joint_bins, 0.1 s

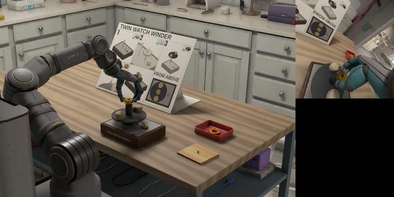R joints 85 -62 83 91 38 67 42, 471 212 130, -1 1 -100, 79 -61 -1, 29, tips 13 19 104, 20 60 105, 5 60 105. Torso joints 476. Base. Camera -614 -857 732, 69 62 -37, 67 -74 0

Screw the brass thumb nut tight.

124 158 135 139 129 105 80 103 128 128 128 128 128 128 128 128 128 128 128 128 128
